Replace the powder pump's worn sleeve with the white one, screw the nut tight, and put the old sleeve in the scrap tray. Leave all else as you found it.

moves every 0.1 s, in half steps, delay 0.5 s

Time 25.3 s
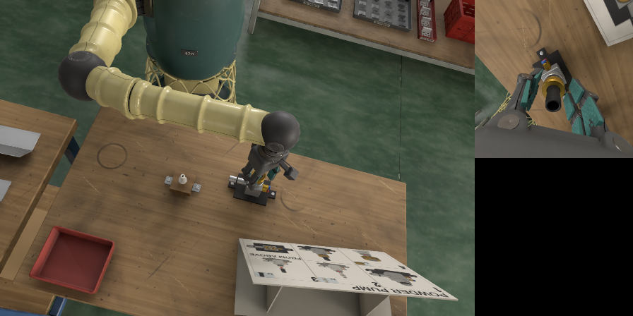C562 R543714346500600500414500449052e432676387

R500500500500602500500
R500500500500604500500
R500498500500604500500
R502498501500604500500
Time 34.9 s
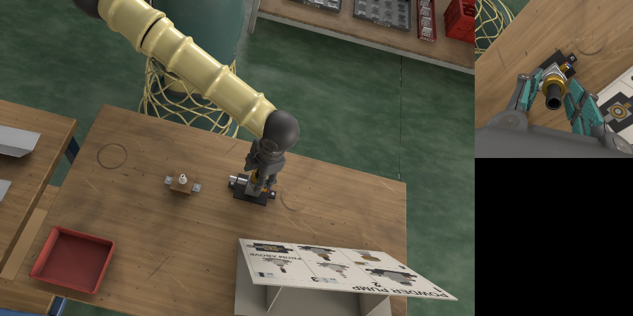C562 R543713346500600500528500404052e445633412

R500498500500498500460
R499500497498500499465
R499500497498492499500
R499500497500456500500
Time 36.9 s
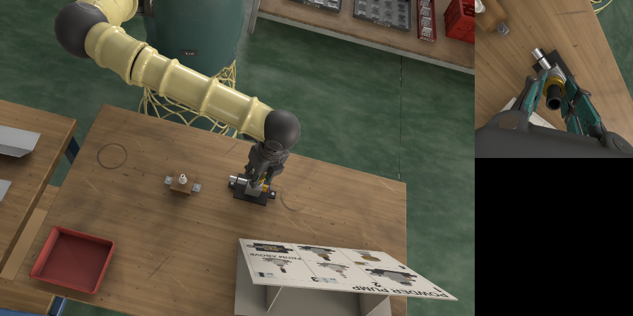C562 R543713346500600500585501552034e435652398

R498496499500396500500
R498494499500398500500
R498492499500398500500
R498490499500398500500
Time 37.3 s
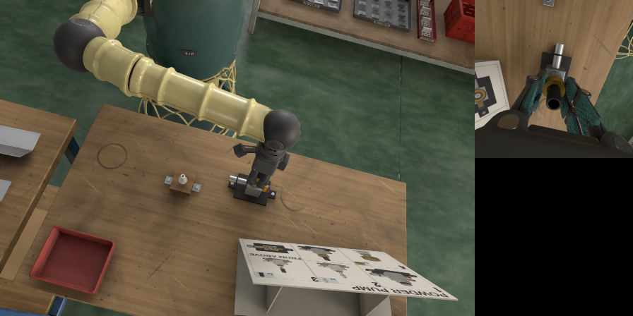C562 R543713346500600499524501597034e433659394

R498490499500398500500
R498490499500396500500
R503498499500402500500
R504498500500440500500
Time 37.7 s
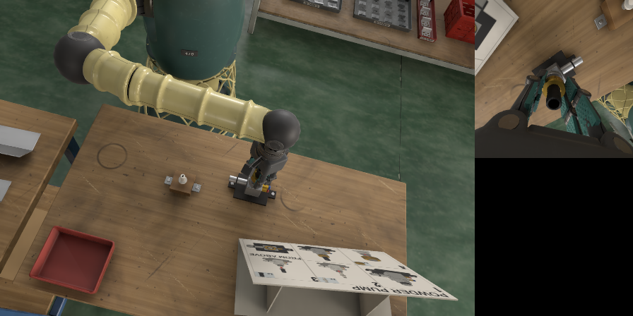C562 R543713346500600500447500585034e432666391

R502498501499480502500
hold
hold
R499500502
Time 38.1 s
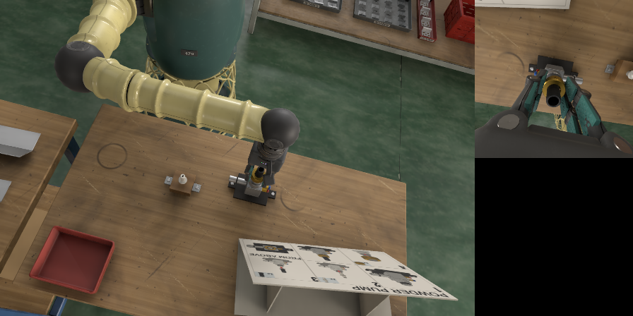C562 R543712346500600500403500523034e432671389

hold
hold
R500480500
R500460500
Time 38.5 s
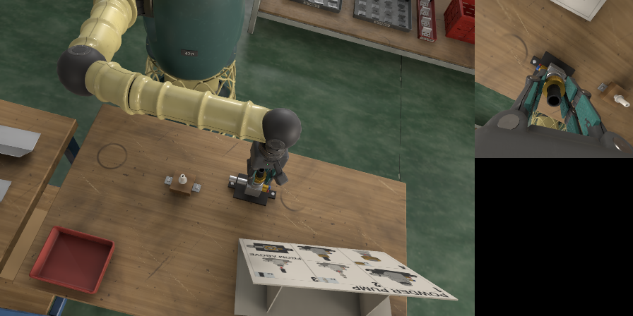C562 R543711346500600500400500496034e432673388

R502444501
R502440501
R502442501
R506450507
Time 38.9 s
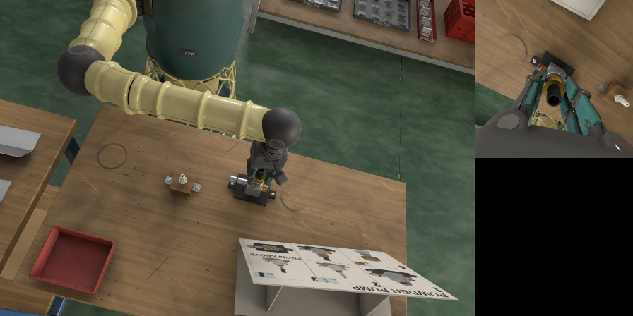C562 R543711346500600500400500496034e432673388

R523470522
R543492540
R557516556
R562534561
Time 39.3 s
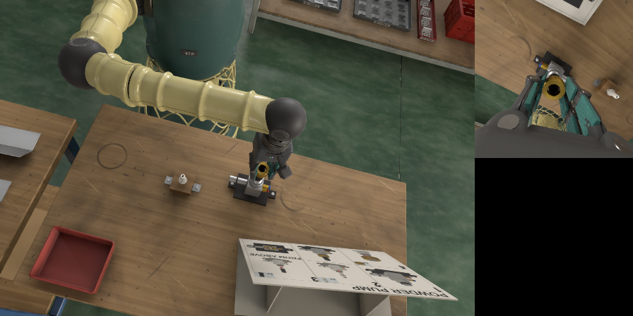C562 R543701346500600500400500496034e434668390

R556556555
R546574544
R531588532
R521594521
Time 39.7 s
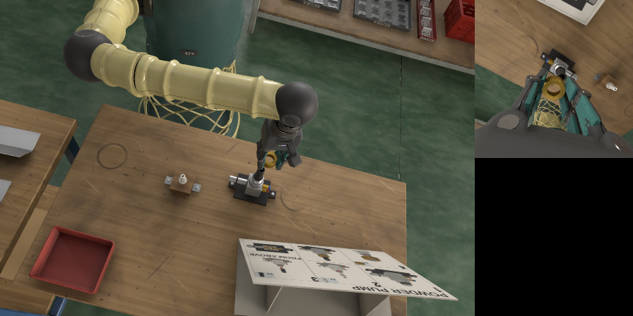C562 R548694350500600499400500496034e439664392

R512594512
R507588508
R502574505
R501554503
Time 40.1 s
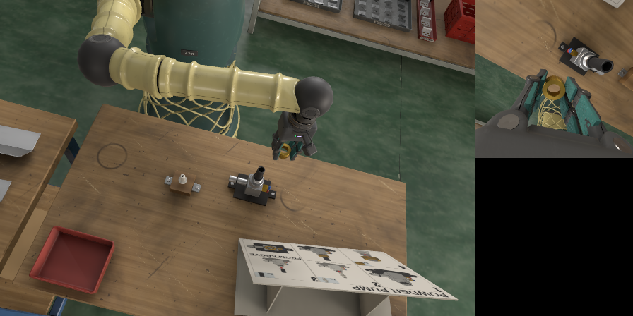C562 R560706362499600499400499496034e445667391

R500536500
R500522500
R500510500
hold
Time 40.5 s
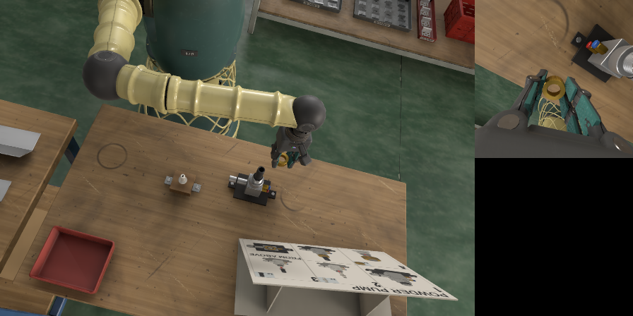C562 R563726366500600499400500496034e446676388

hold
R500500500500500500517
hold
hold
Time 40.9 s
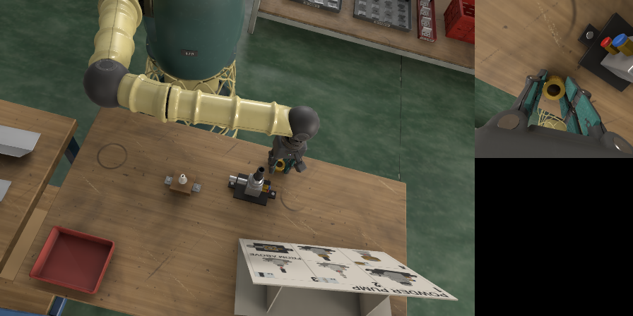C562 R564736366500600499400500496034e445681386

hold
R500488500
R500468500
R500442500
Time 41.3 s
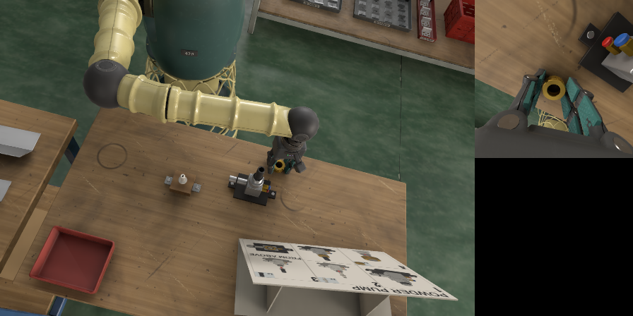C562 R564736366500600500400500496050e445681386

R498416499
R495400496
R489394490
R479400479
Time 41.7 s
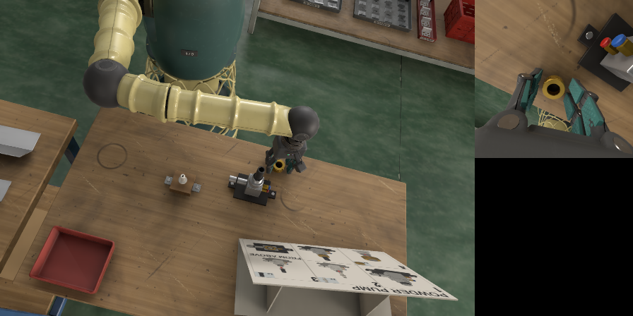C562 R563734366500600500400500496052e445680386

R467408467
R453428453
R441452443
R438476439
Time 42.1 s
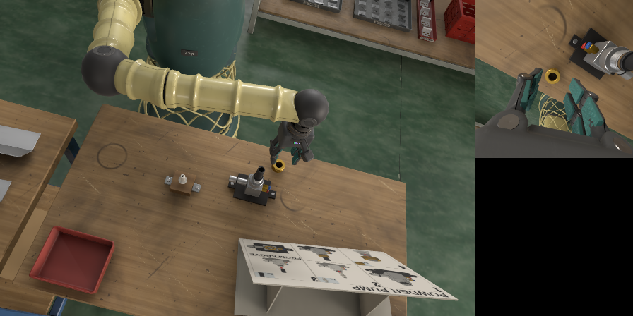C562 R563715365500600499400500496052e446672389

R444496445
R461518461
R478542481
R493554492
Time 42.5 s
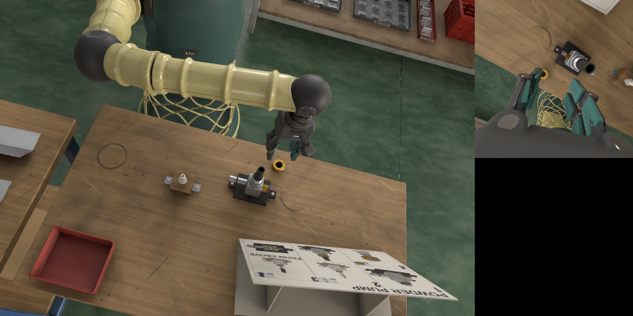C562 R554697357500600500400500496052e443664392

R499552497
R502542501
R499530502
R499518502
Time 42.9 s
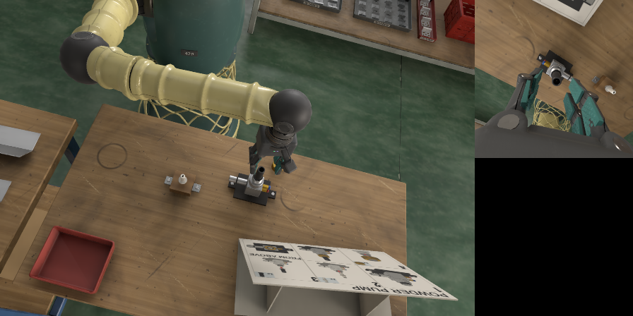C562 R544698346500600500400500496052e435665391

hold
hold
R500500500500500500460
R500500500500500500460
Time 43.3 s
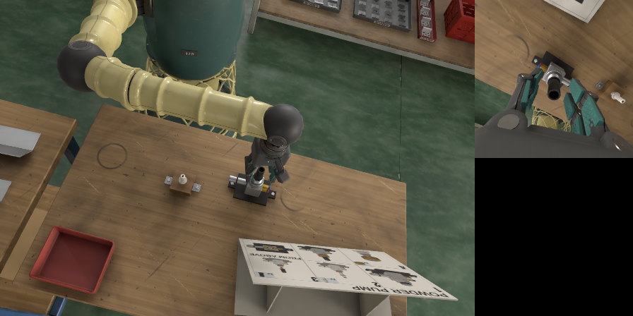C562 R543708346500600500400500496052e433670389

R500500500500500500460
R500500500500500500469
hold
hold
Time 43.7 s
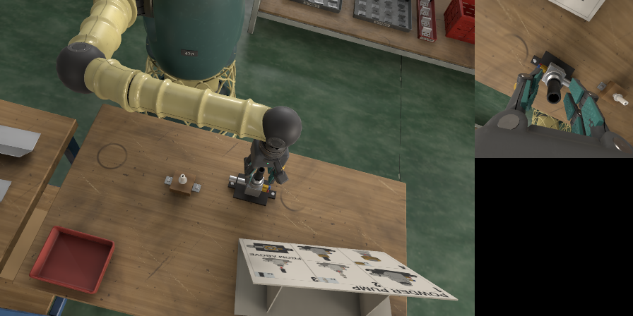C562 R543710346500600500400500496052e432671389

hold
hold
R502498501500512500500
R504496500500524500500
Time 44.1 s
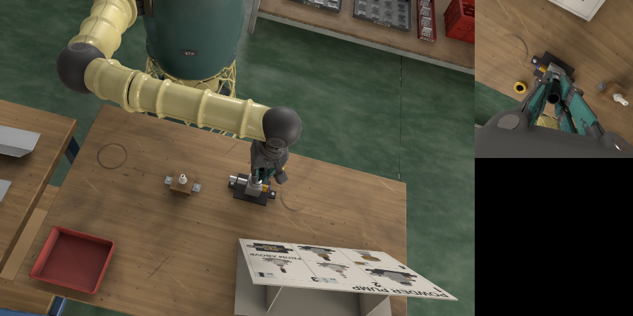C562 R543710346500600500400500496015e432671389

R500494500500526500500
R496490500500526500500
R497474501500522500500
R502462501500516500500
R504472502
hold
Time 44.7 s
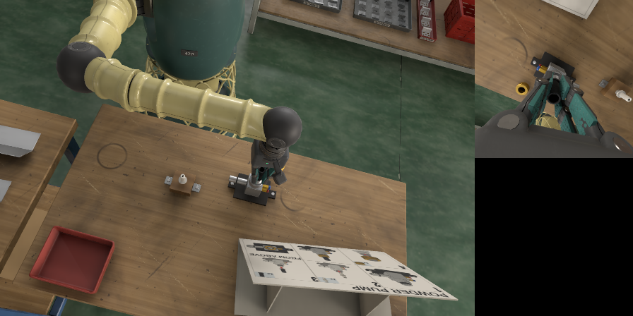C562 R543710346500600500400500505015e433671389

hold
hold
hold
hold
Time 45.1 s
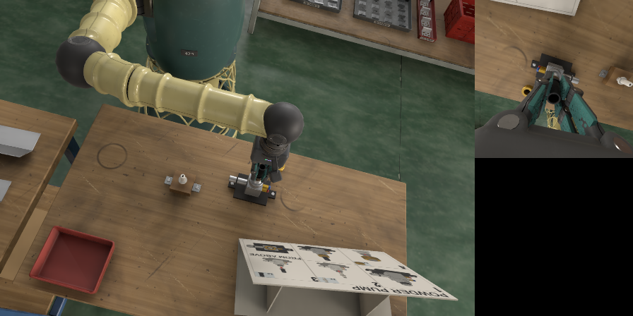C562 R543705346500600500402500521015e433667390

R499482502
R499466506
R498474523
R497500543
R495528562e469510496
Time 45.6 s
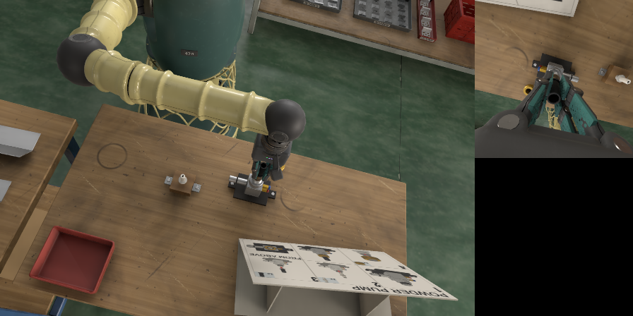C562 R543704346500600500402500522015e434666391

R493548579
R494566583
R494576577
R497586563
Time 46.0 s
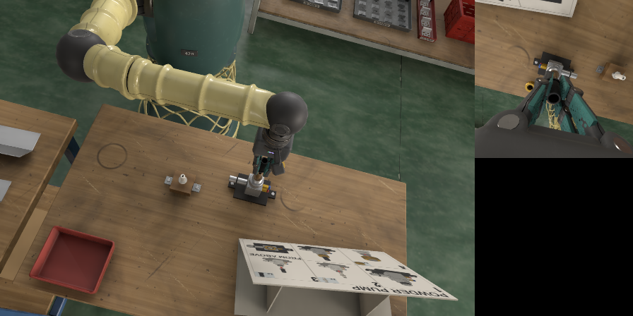C562 R543699348500600500402500522015e433664392

R496592545
R497582525
R499564511
R500544504
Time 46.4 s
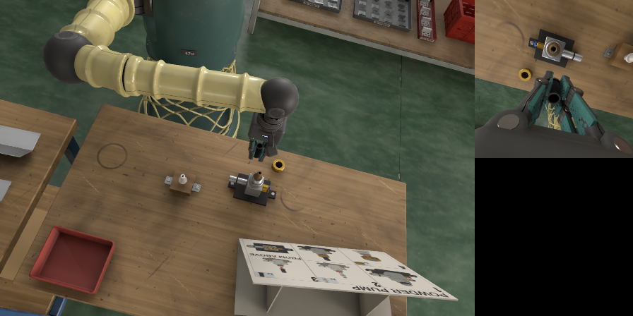C562 R542709364500600499402500522015e425666391

R501528503
hold
R500504500
hold
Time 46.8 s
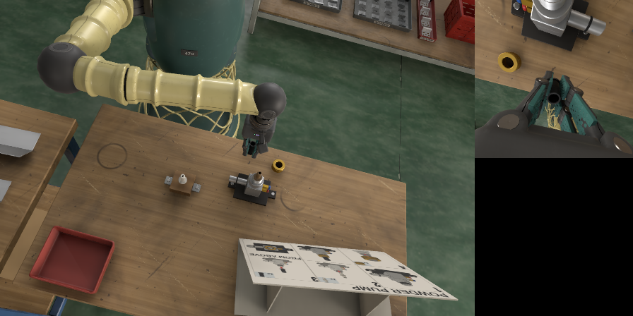C562 R541728374500600499402500522015e422673388

hold
R500502500500500500537
hold
hold
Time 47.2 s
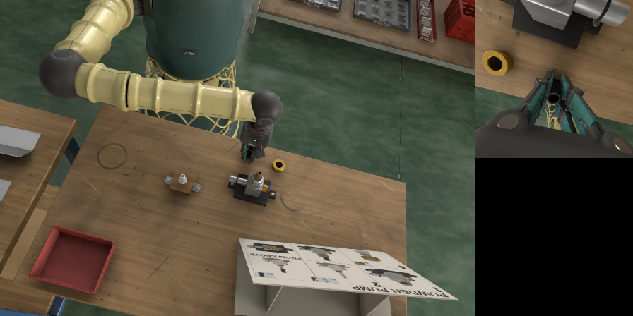C562 R541734375500600499402500522015e421676387

hold
hold
hold
R500488500
R500468500
